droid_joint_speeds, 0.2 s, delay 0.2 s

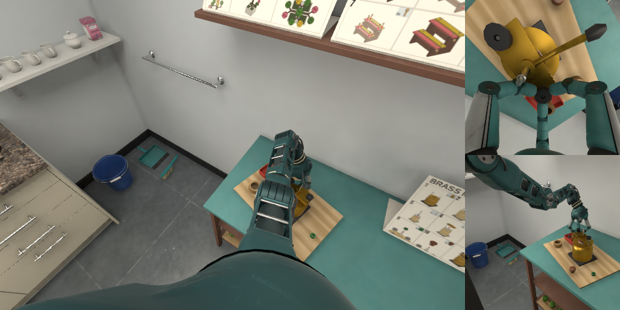R joints -2 45 41 -40 -90 -85, 603 -51 170, 0 0 -100, 3 100 0, 25, tips 0 -19 135, 18 10 136, -19 11 136. Torso joints 830. Base. Camera 100 27 918, 58 22 -78, 35 -93 0

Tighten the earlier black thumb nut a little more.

[0.06, -0.56, 1.06, 0.33, 0.77, -1.79, 0.80, 0.000, -0.005, 0.001, 0.000, 0.000, 0.000, 0.000, 0.000, 0.000, 0.000, 0.000, 0.000, 0.00]
